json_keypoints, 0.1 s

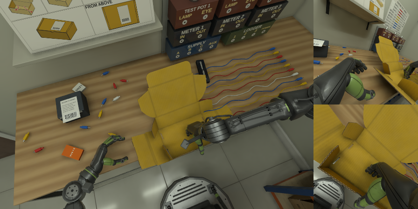R 397 -32 837, -39 -4 -92, 92 6 -39, 90, tips 16 -7 124, 21 97 126, 4 99 125, -13 94 121, -27 94 107. L 473 270 849, 2 -86 -50, -96 12 -25, 66, tips 15 -6 125, 21 -87 125, 4 -88 125, -12 -88 121, -28 -90 109. Base. Camera 309 168 1539, 41 -13 -90, -34 -94 -1
{"right": {"points": [443.6, -27.3, 947.1, 346.1, -34.8, 858.3, 447.4, -28.2, 815.1], "thumb": [16.0, -7.0, 124.1], "index": [20.9, 97.5, 125.7], "middle": [3.8, 99.0, 124.9], "ring": [-12.5, 94.4, 121.3], "little": [-27.3, 93.8, 107.5]}, "left": {"points": [470.8, 374.2, 909.4, 431.9, 275.6, 838.4, 514.8, 265.3, 859.6], "thumb": [15.1, -6.2, 124.6], "index": [20.8, -87.3, 125.5], "middle": [4.0, -87.6, 125.1], "ring": [-12.4, -88.1, 121.4], "little": [-27.9, -90.5, 108.8]}, "base": [0.0, 0.0, 0.000]}

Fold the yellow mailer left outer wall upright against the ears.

{"right": {"points": [442.8, -28.1, 939.7, 343.6, -36.1, 853.2, 442.9, -29.8, 807.9], "thumb": [15.4, -5.5, 124.4], "index": [21.4, 98.2, 125.6], "middle": [3.8, 99.7, 125.2], "ring": [-12.6, 94.2, 121.3], "little": [-27.6, 95.4, 107.3]}, "left": {"points": [493.8, 374.9, 901.4, 458.2, 265.9, 845.7, 542.8, 264.4, 860.9], "thumb": [15.2, -5.9, 124.6], "index": [20.7, -87.9, 125.5], "middle": [4.0, -87.4, 125.1], "ring": [-12.5, -87.9, 121.4], "little": [-27.9, -90.4, 108.9]}, "base": [-0.1, -0.1, 0.000]}
